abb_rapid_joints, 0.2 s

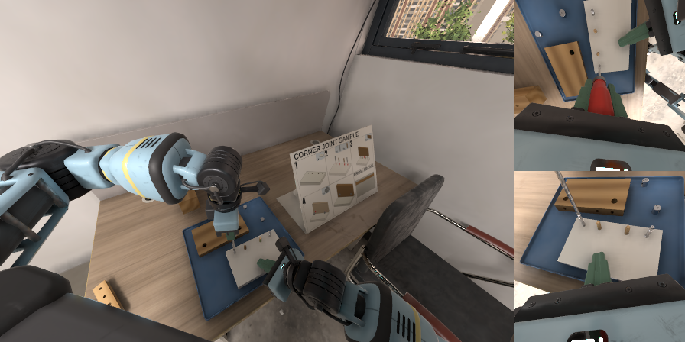R joints 56 27 -68 117 -148 55 9, 392 52 37, 30 67 -67, 92 -40 2, 0. L joints 110 39 -88 122 -95 92 13, 407 142 168, 1 2 -100, -94 -34 -2, 27. Torso joints 415. Base. Camera 189 19 580, 74 18 -65, 23 -97 0
T_ROB_R: MoveAbsJ [56.2,26.5,-67.5,117.3,-148.3,55.1,8.5], vmax, fine, tool0;
T_ROB_R: g_MoveTo 0.0;
T_ROB_L: MoveAbsJ [110.1,39.2,-87.6,122.0,-95.2,92.5,12.7], vmax, fine, tool0;
T_ROB_L: g_MoveTo 26.8;
Set_torso [414.9];
Set_base [0.0,0.0,0.0];

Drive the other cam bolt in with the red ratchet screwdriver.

T_ROB_R: MoveAbsJ [56.4,26.2,-67.8,116.5,-148.1,55.6,8.4], vmax, fine, tool0;
T_ROB_L: MoveAbsJ [110.7,39.4,-89.4,122.2,-96.2,91.0,-16.3], vmax, fine, tool0;
T_ROB_L: g_MoveTo 0.2;
Set_torso [413.6];
